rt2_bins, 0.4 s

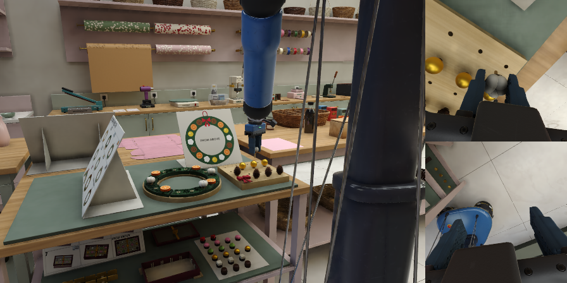R 555 -415 210, 0 0 -100, 0 -100 0, 94. L 599 104 105, 0 0 -100, 64 -77 0, 32. Base. Camera -683 404 466, 97 -8 -24, -9 -100 -1

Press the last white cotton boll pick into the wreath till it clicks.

0 128 128 128 128 128 128 0 87 187 139 128 128 128 251 128 128 128
